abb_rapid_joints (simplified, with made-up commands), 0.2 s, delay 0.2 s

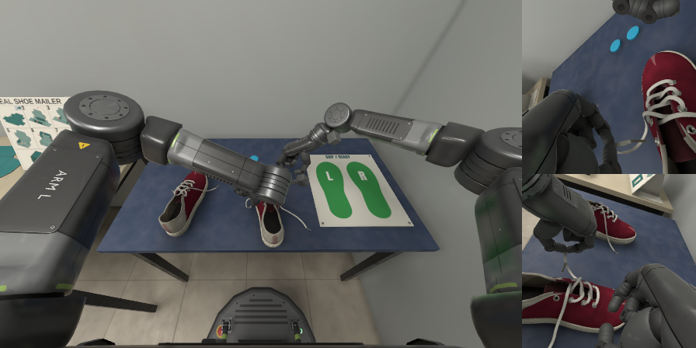R joints 95 37 -103 80 131 -59 -41, 489 -103 157, -30 8 -95, 27 96 -1, 6, tips 18 32 107, 18 62 108, 7 43 74, -10 40 66, -21 39 59. L joints 101 8 -113 110 64 -96 121, 412 35 116, -7 19 -98, -94 -35 0, 0, tips 18 -38 106, 20 -51 108, 7 -44 68, -10 -42 61, -21 -41 55. Torso joints 276. Base. Head 0 46. Camera 100 -1 603, 66 0 -76, 0 -100 0
T_ROB_R: MoveAbsJ [94.7,37.3,-102.7,80.0,131.2,-58.9,-40.6], v10, fine, tool0;
T_ROB_R: g_MoveTo 5.9;
T_ROB_R: Set_thumb [17.6,31.8,106.6];
T_ROB_R: Set_index [17.8,62.0,107.7];
T_ROB_R: Set_middle [6.6,43.4,74.2];
T_ROB_R: Set_ring [-9.7,40.5,65.7];
T_ROB_R: Set_little [-21.0,39.4,59.1];
T_ROB_L: MoveAbsJ [100.5,8.5,-113.0,110.1,63.7,-96.1,121.1], v10, fine, tool0;
T_ROB_L: g_MoveTo 0.0;
T_ROB_L: Set_thumb [17.7,-38.2,106.3];
T_ROB_L: Set_index [19.7,-51.0,108.1];
T_ROB_L: Set_middle [6.6,-43.9,67.7];
T_ROB_L: Set_ring [-9.9,-41.8,60.9];
T_ROB_L: Set_little [-21.5,-40.6,54.9];
Set_torso [275.8];
Set_base [0.0,0.0,0.0];
Set_head [0.0,45.8];

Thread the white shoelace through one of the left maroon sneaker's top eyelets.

T_ROB_R: g_MoveTo 6.2;
T_ROB_R: Set_thumb [17.5,32.0,106.9];
T_ROB_R: Set_index [18.1,61.7,107.8];
T_ROB_R: Set_middle [6.6,43.5,74.4];
T_ROB_R: Set_ring [-9.8,40.4,65.4];
T_ROB_R: Set_little [-20.8,39.5,59.3];
T_ROB_L: MoveAbsJ [100.5,5.6,-113.2,106.9,65.4,-97.4,117.6], v80, fine, tool0;
T_ROB_L: Set_thumb [17.6,-41.1,105.1];
T_ROB_L: Set_index [20.2,-47.4,105.5];
T_ROB_L: Set_middle [6.6,-43.9,67.3];
T_ROB_L: Set_little [-20.9,-40.6,54.6];
